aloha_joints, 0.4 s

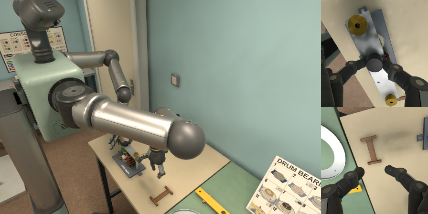R joints 93 67 -120 134 -69 -18 72, 328 -300 189, -1 0 -100, 14 99 0, 34, tips 0 -27 145, 23 102 129, 0 25 147, -23 102 129. L joints 85 7 -116 114 -68 -15 -9, 336 7 146, 0 1 -100, 91 -41 0, 25, tips 0 22 144, 23 -87 141, 0 -20 147, -23 -83 144. Torso joints 946. Base. Camera -56 -811 939, 53 66 -53, 78 -62 0
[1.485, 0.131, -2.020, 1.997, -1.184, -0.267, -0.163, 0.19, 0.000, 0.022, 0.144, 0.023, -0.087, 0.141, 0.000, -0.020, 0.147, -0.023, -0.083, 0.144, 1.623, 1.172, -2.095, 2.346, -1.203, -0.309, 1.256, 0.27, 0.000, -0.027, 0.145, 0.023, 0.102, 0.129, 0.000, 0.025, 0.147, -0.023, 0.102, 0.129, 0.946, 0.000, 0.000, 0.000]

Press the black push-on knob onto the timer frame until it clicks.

[1.505, 0.134, -2.002, 2.019, -1.201, -0.249, -0.145, 0.22, 0.000, 0.025, 0.144, 0.023, -0.089, 0.140, 0.000, -0.023, 0.146, -0.023, -0.085, 0.143, 1.621, 1.170, -2.096, 2.343, -1.201, -0.309, 1.254, 0.27, 0.000, -0.027, 0.145, 0.023, 0.102, 0.130, 0.000, 0.025, 0.146, -0.023, 0.102, 0.129, 0.946, 0.000, 0.000, 0.000]
